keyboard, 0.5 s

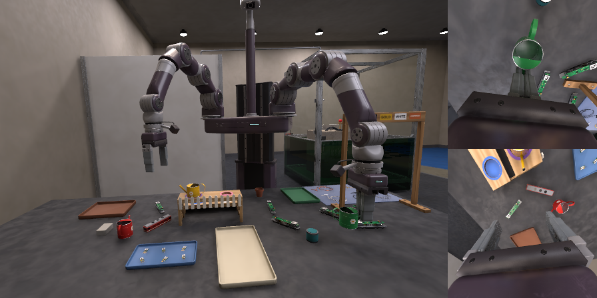R -250 155 764, 1 100 1, -20 1 -98, 94. L 380 271 555, 1 100 -2, 3 2 100, 5. Base. Camera 352, 0 13 99, 100 3 0

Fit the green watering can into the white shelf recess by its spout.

L> a4 r11 w3 e1 x5
